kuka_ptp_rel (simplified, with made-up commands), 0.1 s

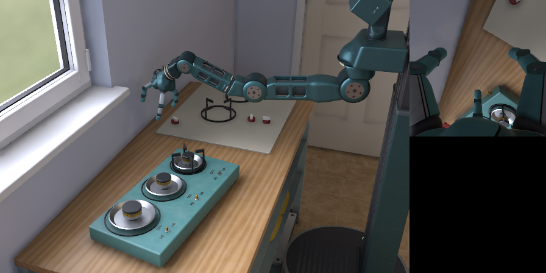R joints -6 79 37 -14 -62 -164, 799 47 169, 27 -4 -96, -95 15 -27, 124, tips 0 -71 152, 61 35 153, -61 35 153. Torso joints 448. Base. Camera 148 1644 1004, 24 -84 -49, -96 -27 -1

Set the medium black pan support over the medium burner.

PTP_REL {A1 0.03, A2 0.08, A3 -0.15, A4 0.01, A5 0.07, A6 -0.02}
SET_base({forward -1.8, left 0.0, turn_left -2.47})
